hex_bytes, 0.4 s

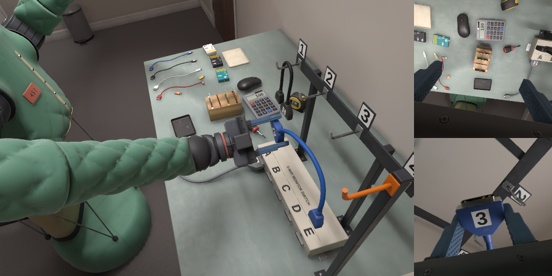R 112 495 445, 98 -5 21, -19 -65 73, 54. L 99 302 870, 0 100 0, 17 0 -99, 110. Camera 775, -9 74 66, 99 12 0

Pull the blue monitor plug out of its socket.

80A8038098008008009F68007FE800800800800000
